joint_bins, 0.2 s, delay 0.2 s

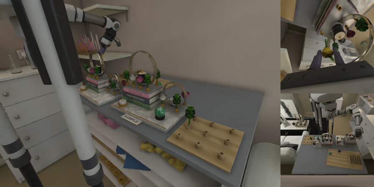R joints -43 119 107 88 82 103 41, 772 132 237, -12 56 -82, -98 -21 0, 36. Torso joints 661. Base. Camera -133 -405 351, 88 26 -39, 25 -96 -7

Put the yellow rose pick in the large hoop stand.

128 121 133 130 133 122 124 76 128 128 128 128
